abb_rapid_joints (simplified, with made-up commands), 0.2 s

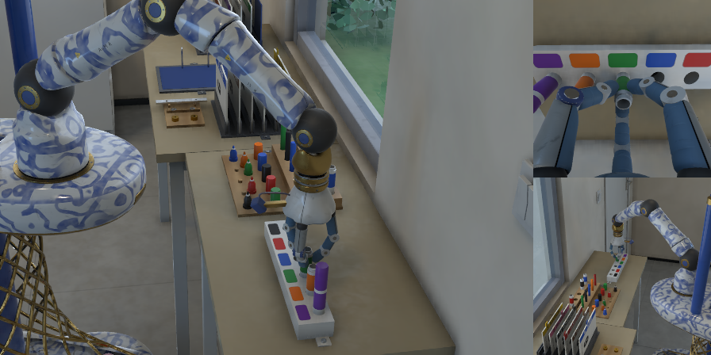R joints 7 49 -11 77 10 55 -102, 604 -126 69, 0 0 -100, 13 99 0, 14, tips 0 -13 146, 13 8 146, -14 9 145. Torso joints 509. Base. Camera 758 -1243 867, -18 85 -49, 98 22 3
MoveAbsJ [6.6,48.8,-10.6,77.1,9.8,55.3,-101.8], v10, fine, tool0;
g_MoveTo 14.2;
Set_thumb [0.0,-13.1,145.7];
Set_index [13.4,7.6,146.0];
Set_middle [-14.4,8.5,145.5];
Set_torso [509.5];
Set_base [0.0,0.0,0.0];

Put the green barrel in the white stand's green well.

MoveAbsJ [6.6,48.8,-10.6,77.1,9.7,55.3,-101.8], v10, fine, tool0;
g_MoveTo 0.9;
Set_thumb [0.0,-12.1,145.2];
Set_index [11.4,6.8,145.0];
Set_middle [-12.5,7.6,144.5];
Set_base [-0.1,-0.1,0.0];
